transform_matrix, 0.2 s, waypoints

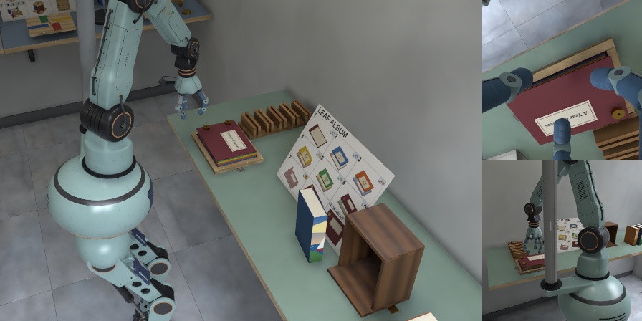R 256 242 178, 0 0 -100, 71 70 0, 60, tips 0 -38 147, 33 19 147, -33 19 147. Base. Camera 73 -1390 1198, 18 77 -61, 97 -22 0
matrix: -0.700 0.714 0.002 0.256 0.714 0.700 0.000 0.242 -0.001 0.001 -1.000 0.178; gripper: 0.060; thumb: 0.000 -0.038 0.147; index: 0.033 0.019 0.147; middle: -0.033 0.019 0.147
base: 0.000 0.000 0.000

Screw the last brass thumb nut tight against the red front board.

done
